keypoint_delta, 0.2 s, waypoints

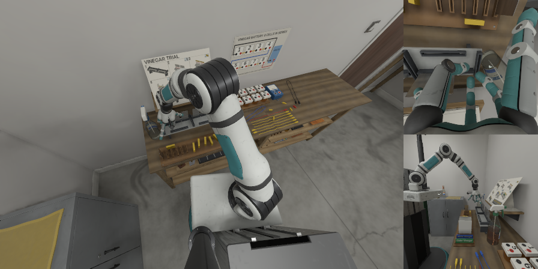R -221 708 516, -18 98 7, -84 -19 50, 20, tips 0 -18 146, 108 -35 134, 11 15 147, -10 14 147, -111 -36 131. Base. Head -5 58. Camera 891, 0 85 53, 100 0 0

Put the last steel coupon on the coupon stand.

R481518458504500500495501477t500500500i504499496m501500499r500500500l497499497
